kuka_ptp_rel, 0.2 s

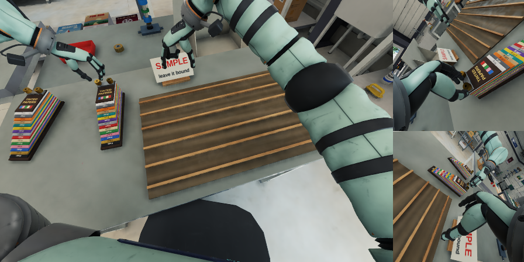R joints 98 11 -39 54 -124 103 107, 544 133 152, 0 0 -100, -16 99 0, 50, tips 13 -3 104, 12 82 105, 5 36 62. L joints 81 97 -73 84 -66 78 93, 514 425 106, -1 1 -100, -46 89 2, 23, tips 12 -22 104, 20 -57 106, 6 -58 105. Torso joints 176. Base. Head 9 49. Camera 178 15 424, 48 10 -87, 15 -99 -3

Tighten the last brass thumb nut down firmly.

R: PTP_REL {A1 0.04, A2 -0.05, A3 -0.01, A4 -0.18, A5 0.02, A6 -0.01, A7 -0.10}
R: GRIP(49.7)
L: PTP_REL {A1 -1.09, A2 6.05, A3 -0.25, A4 11.63, A5 -6.13, A6 -18.33, A7 35.42}
